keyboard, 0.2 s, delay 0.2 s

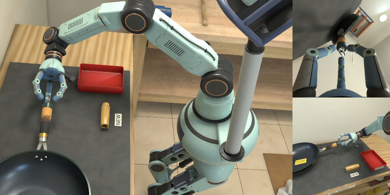R -214 965 889, 4 26 -97, 18 -95 -25, 35, tips 0 -25 147, 22 13 146, -22 13 146. Base. Camera 1102, 9 72 69, 99 -13 0

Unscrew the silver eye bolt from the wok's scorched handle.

> d1 i1 e6 l23
